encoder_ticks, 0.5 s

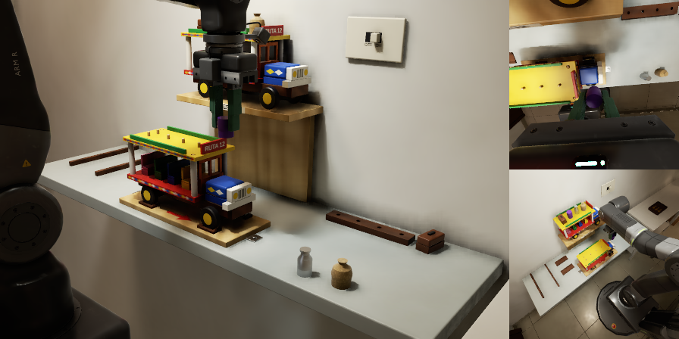R joints 8 8 92 0 80 -7, 402 -118 1012, 0 -1 -100, -2 -100 1, 29. Torso joints 334. Base. Camera -253 -732 1222, 73 61 -32, 64 -77 1
2143,2137,3097,2043,2956,1968,29,334,0,0,2048

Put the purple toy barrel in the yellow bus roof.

1898,2119,3085,2048,2987,2212,0,334,0,0,2048
